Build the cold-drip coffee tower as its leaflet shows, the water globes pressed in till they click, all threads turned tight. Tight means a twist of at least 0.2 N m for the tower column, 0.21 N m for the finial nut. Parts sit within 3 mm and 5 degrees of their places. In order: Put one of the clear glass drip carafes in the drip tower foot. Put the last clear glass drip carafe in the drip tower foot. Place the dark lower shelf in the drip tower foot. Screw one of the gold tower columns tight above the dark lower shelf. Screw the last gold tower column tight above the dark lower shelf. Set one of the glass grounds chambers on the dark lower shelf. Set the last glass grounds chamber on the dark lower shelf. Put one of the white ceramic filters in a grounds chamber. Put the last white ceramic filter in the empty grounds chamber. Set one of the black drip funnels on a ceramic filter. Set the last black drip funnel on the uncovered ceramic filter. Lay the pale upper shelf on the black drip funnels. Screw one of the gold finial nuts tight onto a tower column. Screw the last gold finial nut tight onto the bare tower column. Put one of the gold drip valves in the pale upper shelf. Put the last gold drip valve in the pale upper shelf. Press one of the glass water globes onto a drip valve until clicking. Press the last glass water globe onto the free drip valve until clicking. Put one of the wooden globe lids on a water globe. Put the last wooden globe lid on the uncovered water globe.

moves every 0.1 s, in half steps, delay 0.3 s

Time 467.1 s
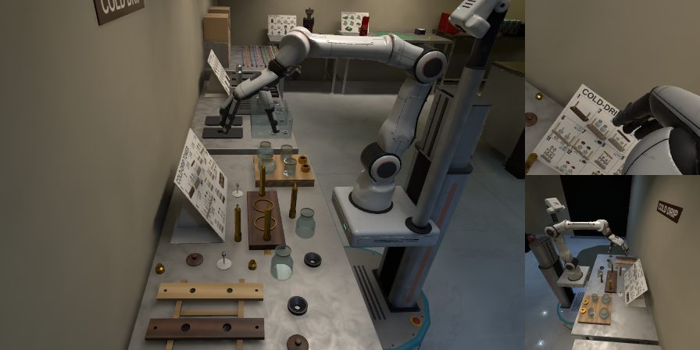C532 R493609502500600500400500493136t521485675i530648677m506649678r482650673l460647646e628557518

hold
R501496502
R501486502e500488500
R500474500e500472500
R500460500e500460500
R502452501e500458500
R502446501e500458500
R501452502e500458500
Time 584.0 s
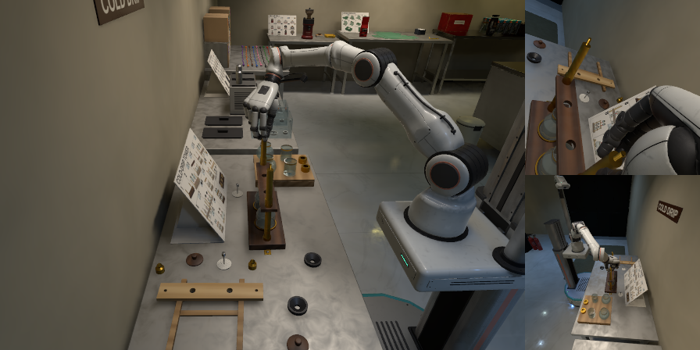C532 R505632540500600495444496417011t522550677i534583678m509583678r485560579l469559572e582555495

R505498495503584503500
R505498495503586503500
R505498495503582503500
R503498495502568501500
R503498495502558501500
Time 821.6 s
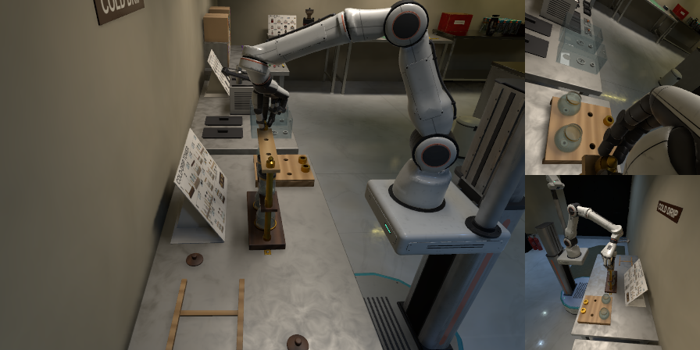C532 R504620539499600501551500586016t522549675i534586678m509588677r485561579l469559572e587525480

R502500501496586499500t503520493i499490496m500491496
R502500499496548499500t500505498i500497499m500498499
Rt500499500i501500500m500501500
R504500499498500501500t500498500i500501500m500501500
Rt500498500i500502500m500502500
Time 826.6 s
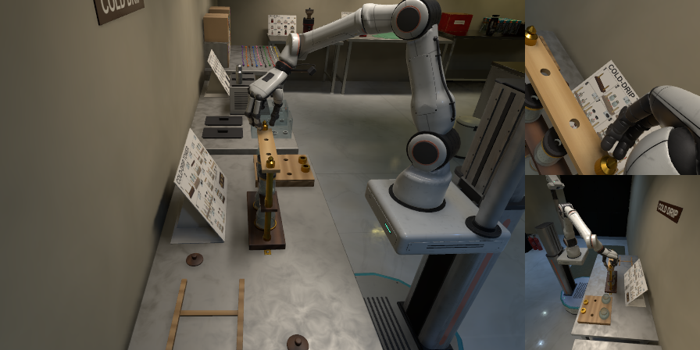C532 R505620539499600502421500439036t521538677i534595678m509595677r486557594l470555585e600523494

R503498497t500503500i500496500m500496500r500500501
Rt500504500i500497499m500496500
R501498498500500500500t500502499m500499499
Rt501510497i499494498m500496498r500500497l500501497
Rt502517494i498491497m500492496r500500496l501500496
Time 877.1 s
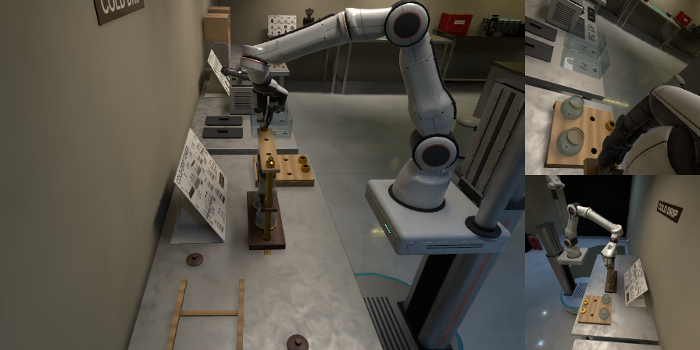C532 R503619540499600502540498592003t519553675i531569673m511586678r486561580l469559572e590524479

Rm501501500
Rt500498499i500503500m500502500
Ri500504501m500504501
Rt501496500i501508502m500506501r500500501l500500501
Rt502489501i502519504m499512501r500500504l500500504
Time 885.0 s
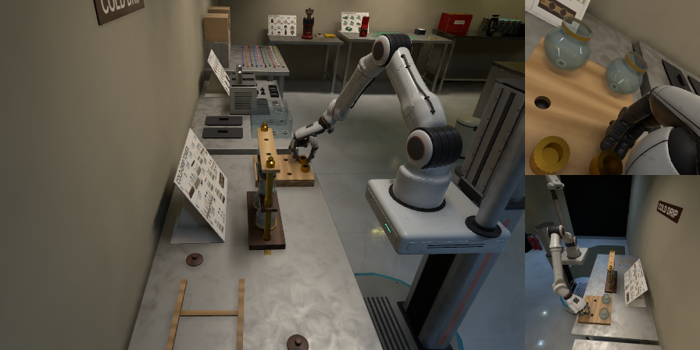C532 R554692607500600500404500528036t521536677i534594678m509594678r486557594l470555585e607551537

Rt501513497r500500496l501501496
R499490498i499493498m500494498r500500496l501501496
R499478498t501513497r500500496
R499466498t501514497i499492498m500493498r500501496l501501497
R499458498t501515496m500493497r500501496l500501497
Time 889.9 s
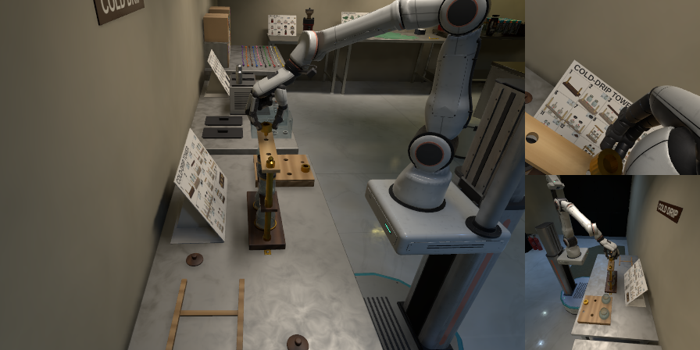C532 R507613519500600500400500494033t522540677i534594678m509594678r486561579l469560572e621515472

R500528500
R502526499
R502520499
R502512499
R502506499
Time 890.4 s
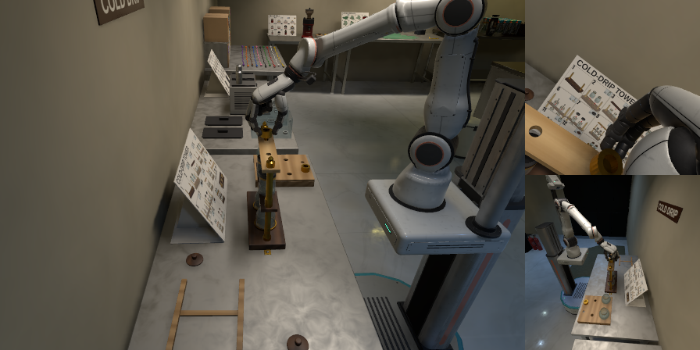C532 R507619519500600500400500494033t522540677i534594678m509594678r486561579l469560572e619515473

R502502499
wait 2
Rt500509498i499495499m500496499
Rt500499500i500499500m500499500
Ri500501500m500501500
Rt500498500i500502500m500502500
Rt500499500i500502500m500503500
Rt500498500i500503500m500503500
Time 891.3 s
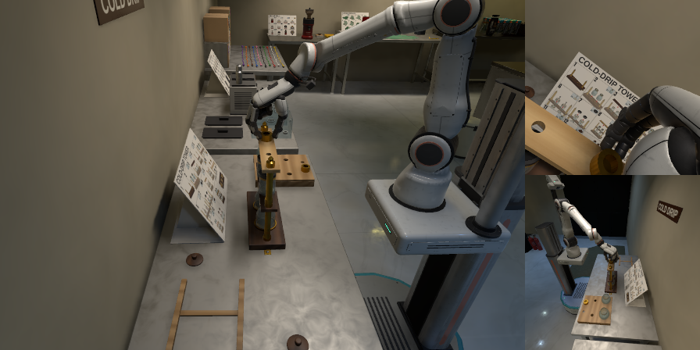C532 R507621519500600500400500494035t522538677i534594678m509594678r486561579l469560572e618515474

Rt500495500i500505500m500505500r500498505l501497503
Ri500504500m500503500l500498504
Rm500502500r500497510l501497508
Rr500499506l501499505
R500492500t500495500i500505500m500505500r500500505
R500480500r500500503l500500502
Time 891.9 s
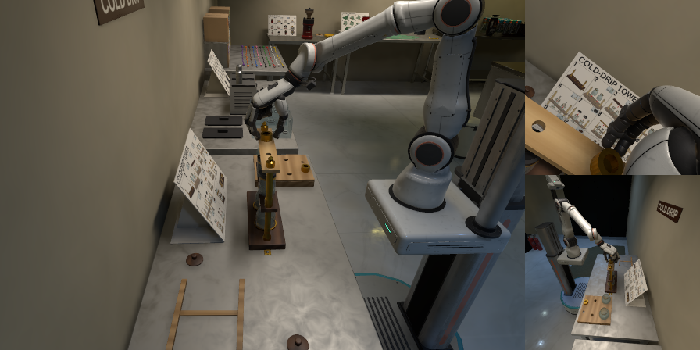C532 R507621519500600500400500494046t522533677i534600678m509600678r486559584l469557576e618515474

R502462499l500500502
R504446501i500501500r500500503l500500502
R509442504i500499500r500499502l501500502
R517448510r500499502l501500502
R525462516
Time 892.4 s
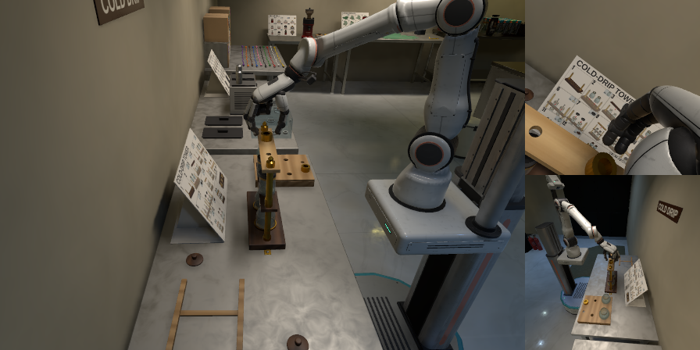C532 R507616519500600500400500494056t522528677i534605678m509605678r486558591l469556582e620515473

R533480522l500499501
R543500529l500499501
R551520534
R556538538
R562552543
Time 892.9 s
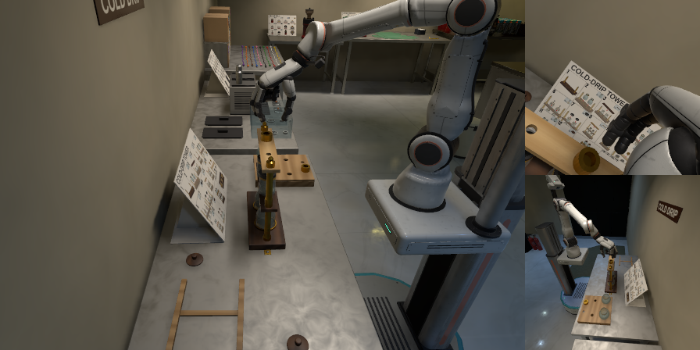C532 R513606523499600501400499494056t522528677i534604678m509605678r486557594l470556584e625515470

R565562546
R563568549
R560570552
R557570555
R551570558
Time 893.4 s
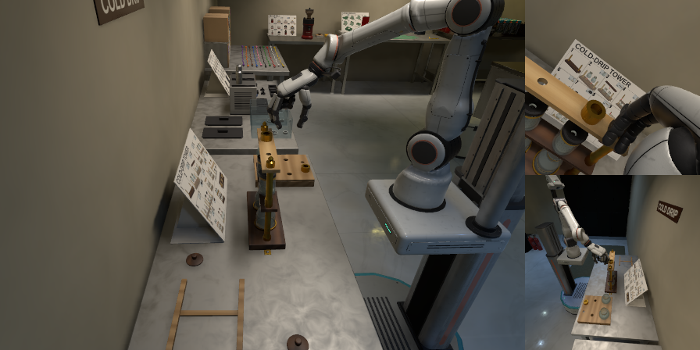C532 R529618535499600500400499494056t522528677i534604678m509605678r486557594l470555584e625515470

R546570560501500498500
R543572565
R537570567
R532568570
R528568571
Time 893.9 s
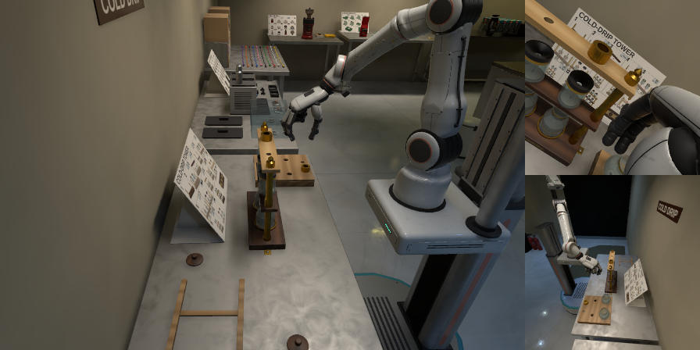C532 R543638551499600499400499494056t522528677i534604678m509605678r486557594l470555584e619516482

R527570574
R522570573
R519572569
R520576565
R518576557
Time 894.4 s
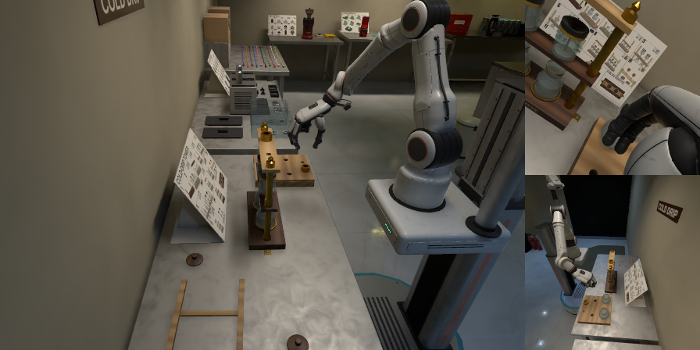C532 R551657570500600499400500494056t522528677i534604678m509605678r486557594l470555584e613524504

R512572544
R508566529
R504554513
R499536504
R500514500
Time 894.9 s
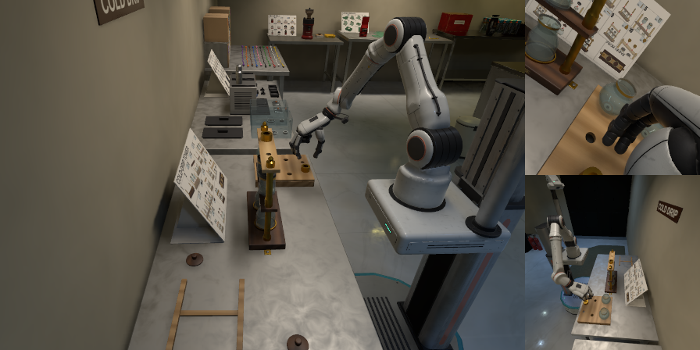C532 R555678586500600499400500493056t522528677i534604678m509605678r486557594l470555584e610537525

hold
R499496498
hold
hold
hold
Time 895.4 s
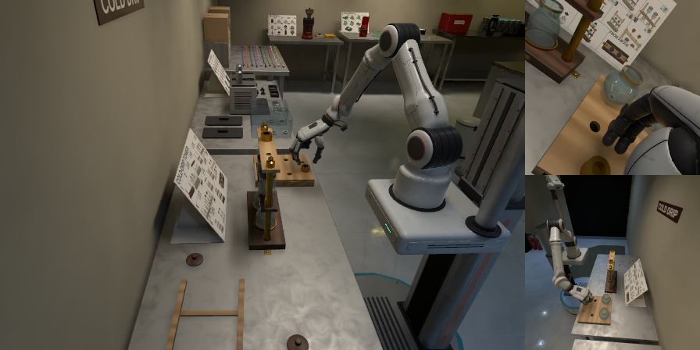C532 R556684587500600500400500494056t522528677i534604678m509605678r486557594l470555584e609542530

R499498498
hold
R499498498
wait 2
R499516498
R499532496
R501536496
R502526499
R502516499
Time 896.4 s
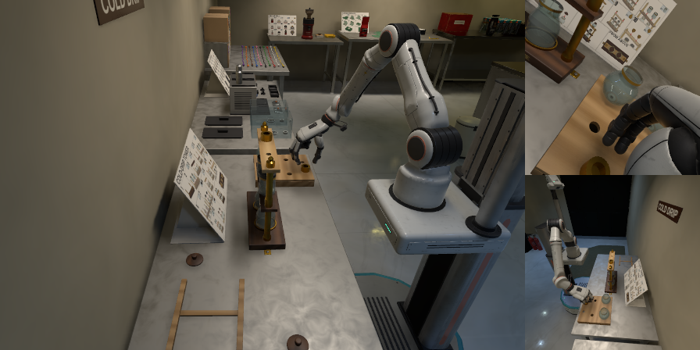C532 R555685587500600500400500494056t522528677i534604678m509605678r486557594l470555584e608543530

R499508498
R499502498
hold
hold
Rt500503500i500498500m500497500
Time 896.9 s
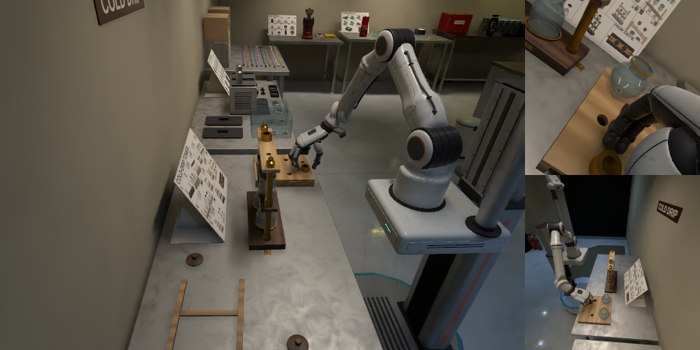C532 R555692587500600500400500494056t522528677i534604678m509605678r486557594l470555584e607547533

Rt500505500i500495500m500495500
Rm500495500
Rt499504500i500495500m500495500
Rt499504500i500495500m500495500
Rt500504500i500495500m500495500
Rt500504500i500495500m500495500
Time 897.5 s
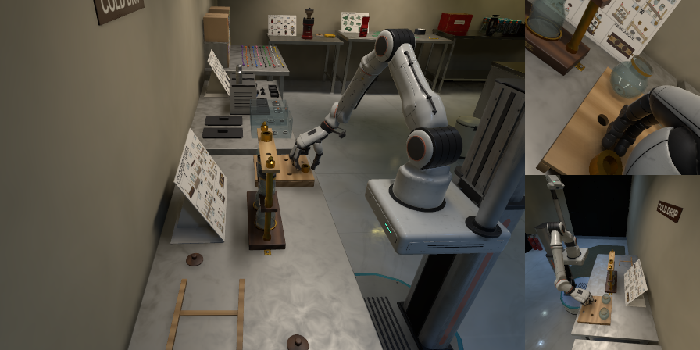C532 R555692587500600500400500494046t522532677i534600678m509600678r486557594l470555584e607547533

Rt500505500i500495500m500495500
Rt500499500i500495500m500495500
Rt500504499i499499499m500498499
Rt501511498i499496499m500496498r500501497l501501497
Rt502520495i499494498m500494497r500500496l501501496
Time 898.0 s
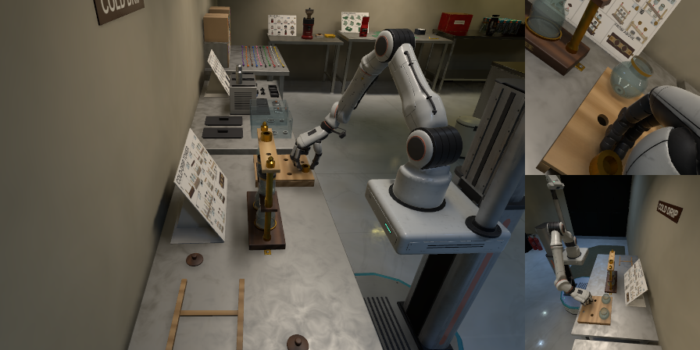C532 R555692587500600500400500494036t521536677i534593678m509594678r486557594l470555584e607547533

R499496498t502520495i499492498m500492497r500500496
R499486498t501520495i499490498m499491497r500500496l501501496
R499472498m499490497r499500496
R499458498r499500496l500501497
R499450498r500501496l500501497
R498436494
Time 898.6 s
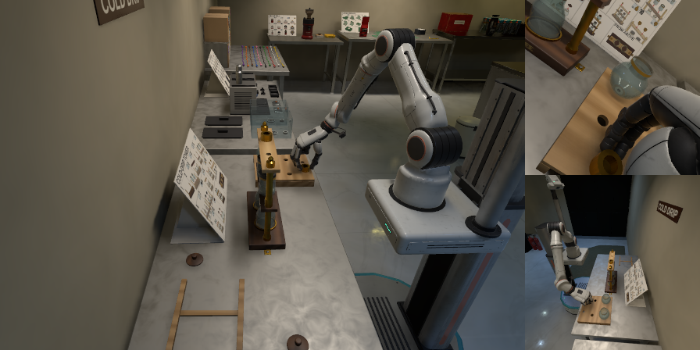C532 R555692587500600500400500494033t522538676i534593678m509593678r486557589l470556580e607546533

R497424490r500501496l500501497
R493416481500498500500
R489418474r499501497l500501497
R482420466498496499500
R478420458r500502498
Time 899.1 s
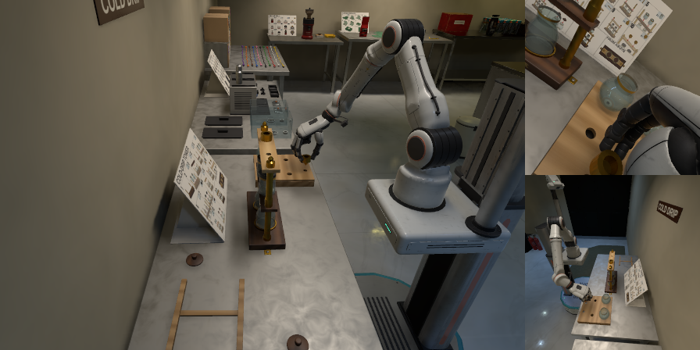C532 R555677586500600501400500494033t521538676i534592678m509593678r486558584l470558575e609538525

R475420449498496499500
R471420442500496500500
R468422436500496500500r499502499
R466426430498494501500
R465428427
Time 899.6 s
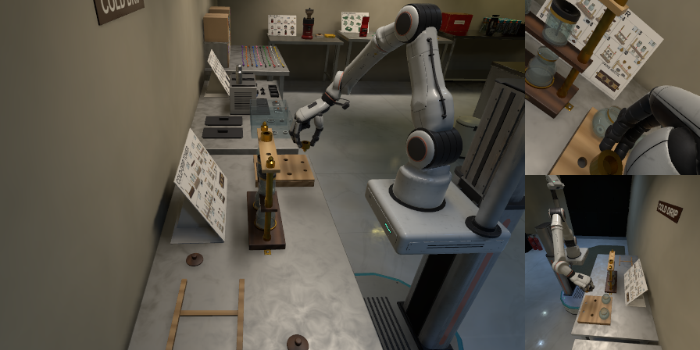C532 R550655576500600501400500491033t521538676i534592678m509593678r486560580l469559573e612526509

R462428423498496499500
R461430419498494499500
R459434418498494501500
R458436414498494501500
R458436414
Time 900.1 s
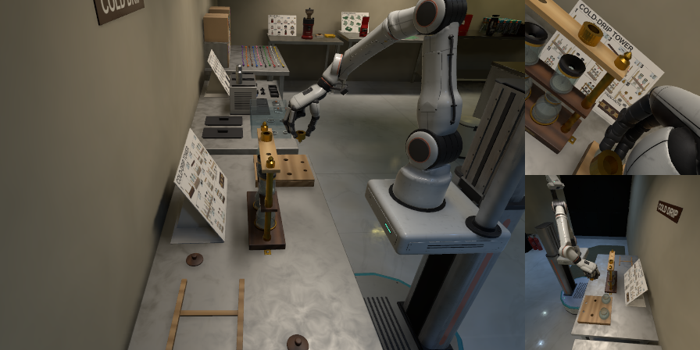C532 R541636558500600501401500487033t521538676i534592678m509593678r485561579l469559572e616518489

R458442414496496501500
R457444412496494501500
R457444412498494501500
R455446411499496502500
R454450409499496502500
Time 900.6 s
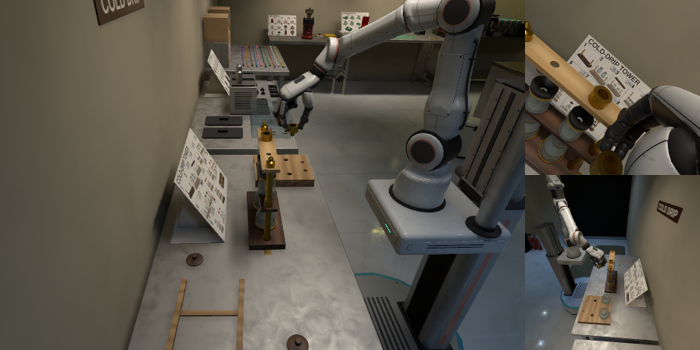C532 R530619536501600501401501483033t521538676i534592678m509593678r485561579l469559572e623515473

R456456408498494501500
R458464416
R462472423
R467486434497498503500
R471498442497496503500
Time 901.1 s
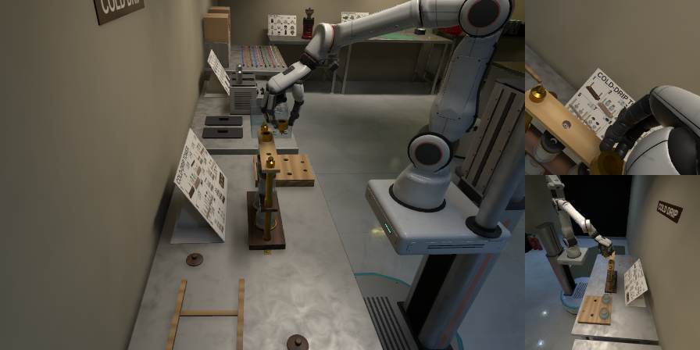C532 R518606511501600501402501478033t521538676i534592678m509593678r485561579l469559572e631515466

R478516456
R485530469
R491540482
R495542491t502518496i498490497m500490496
R499526498
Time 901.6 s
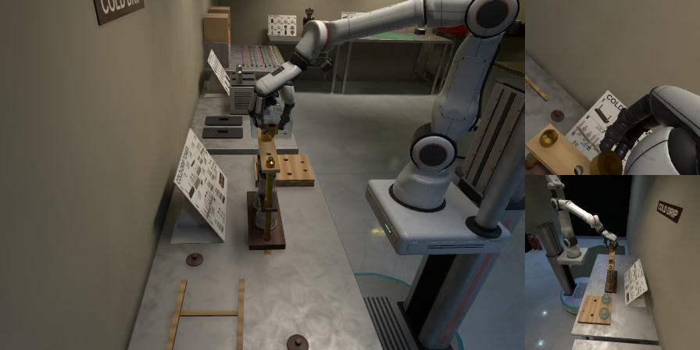C532 R510604494501600501403501476033t521538676i534592678m509593678r485561579l469559572e632515466

R502510499
hold
hold
hold
hold
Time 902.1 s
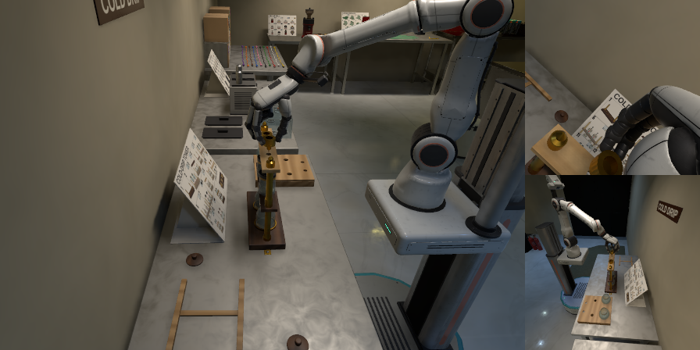C532 R508612491500600500403500476033t521537677i534592678m509593678r485561579l469559572e630515467

R502498501
hold
hold
R501498502
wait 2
R500504500
R500508500
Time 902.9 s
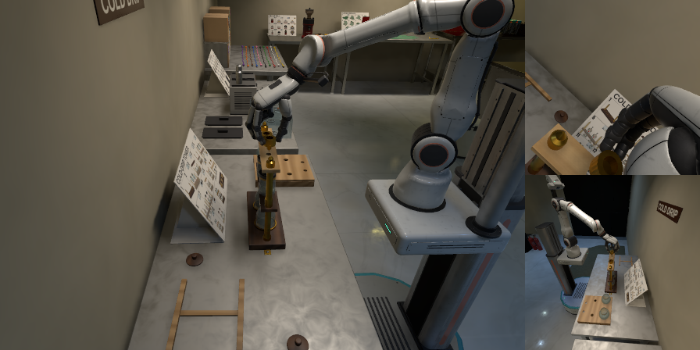C532 R508612492500600500403500476033t521537677i533592678m509593678r485561579l469559572e630515467

R500510500
R502510499
R502520499
R502528499
R502526499
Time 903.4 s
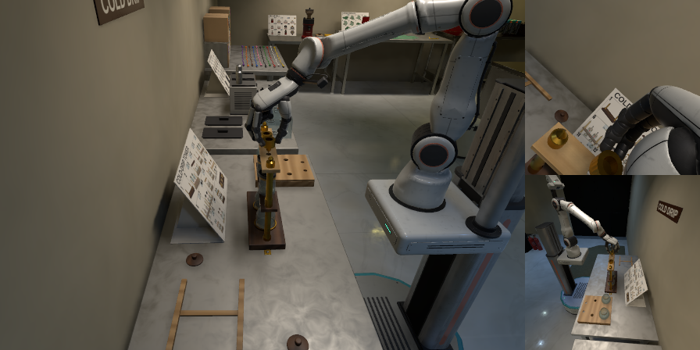C532 R508614492500600500403500476033t521537677i533592678m509593678r485561579l469559572e629515467

R501520502
R501514502
R502508499
R502500499
hold
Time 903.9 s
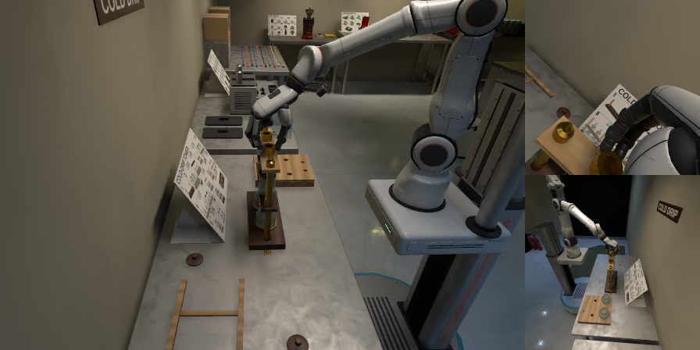C532 R508620492500600500403500476033t521537677i533592678m509593678r485561579l469559572e627515468

hold
Rt501510498i499495499m500496499
Rt499500500i500499500m500499500
Rt500499500i500501500m500501500
Rt500499500i500502500m500502500
Rt500499500i500502500m500502500
Rt500498500i500503500m500503500
R500500500t500495500i500507500m500506500r500498505l501498503
Ri500506500l501496505
Rt501499500r500497510l500499506
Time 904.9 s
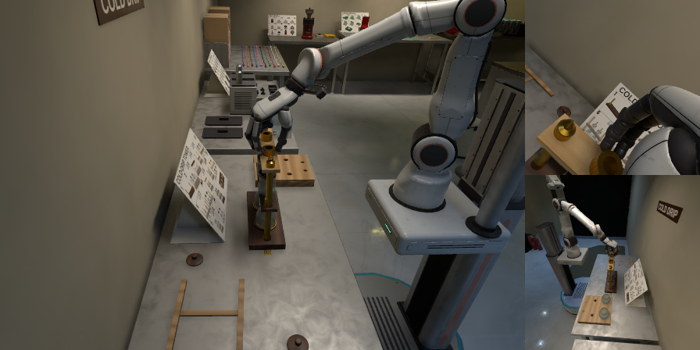C532 R508621492500600500403500476038t521535677i534594678m509595678r485561579l469559572e626515468

Rr500499506l500499504
R502492499t500497500i500504500m500504500r500500505
R502480499i500505500m500504500r500500503l501500502
R501462504m500504500r500500503l501500502
R502450508r500500503l501500502
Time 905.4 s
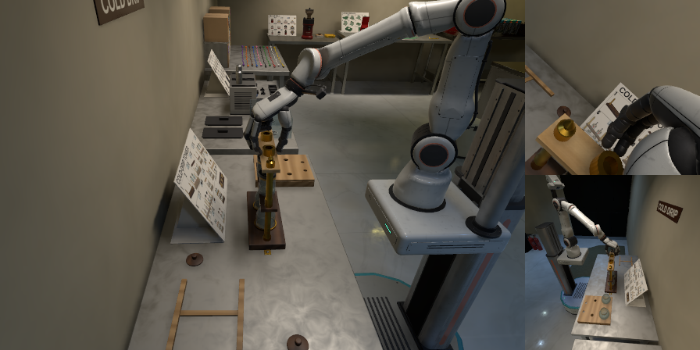C532 R508621492500600500403500476048t521532677i534601678m509601678r486558589l469557579e626515469

R502446516t500497500i500503500m500504500r500499502l500500502
R502452529t500494500i500506500m500506500r500499502l500500502
R499462542l500500502
R500474554499502498500
R500482568l501499501
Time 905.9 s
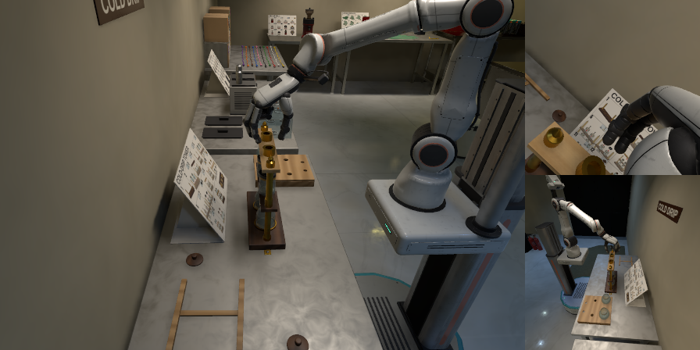C532 R508610494499600500403499476059t521527677i534607678m509607678r486557593l469556582e630515467

R501488579500502500500l501499501
R500496589500504500500
R500502598
R502508605502504499500
R503514607502506499500
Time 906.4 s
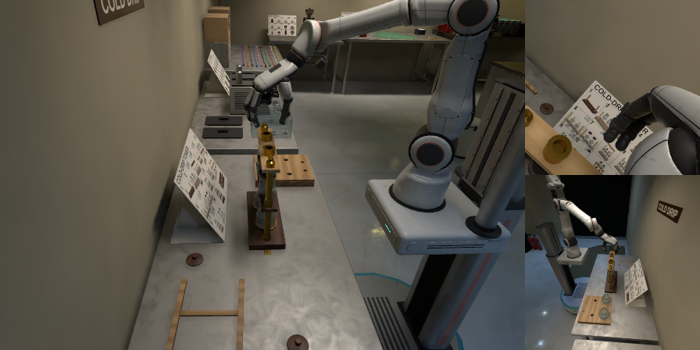C532 R508604511499600499403499478067t521522677i534611678m509611678r486557594l470555584e625515470

R501518608502506499500
R500520604502504499500
R502522603502504499500
R502526603502506499500
R501530601
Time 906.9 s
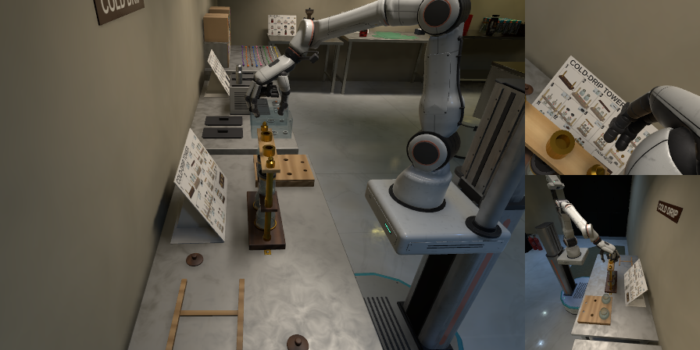C532 R508607540500600499402500482068t521522677i534611678m509611678r486557594l470555584e613517481

R502532597502504501500
R501532595502504501500
R500536591502506501500
R501542587
R502546581504504501500
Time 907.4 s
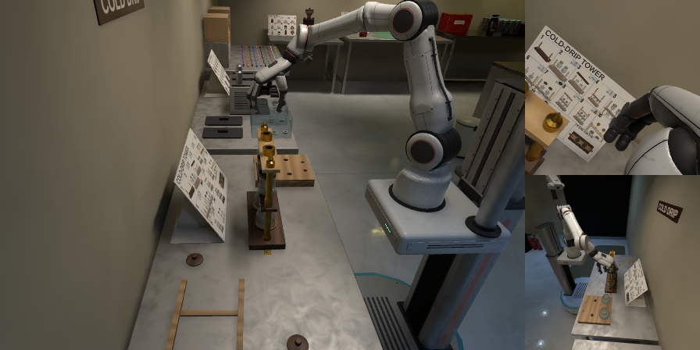C532 R508615568500600499401500485068t521522677i534611678m509611678r486557594l470555584e603524499

R501546572504504501500
R502548566502504501500
R500552560502504501500
R501556556502504501500
R499560550502504501500
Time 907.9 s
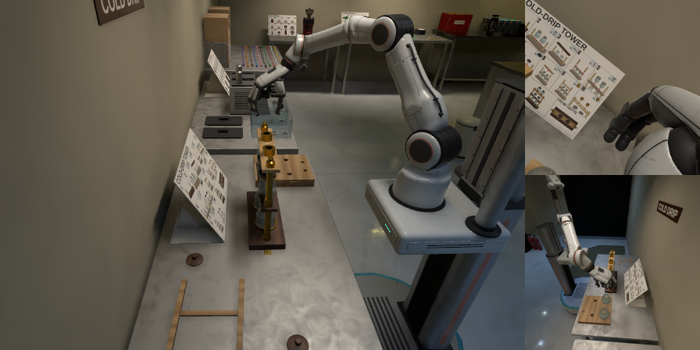C532 R508627590500600499401500489068t521522677i534611678m509611678r486557594l470555584e596535515

R500564544
R500568537502504501500
R500572529
R500574521
R499576513502502501500
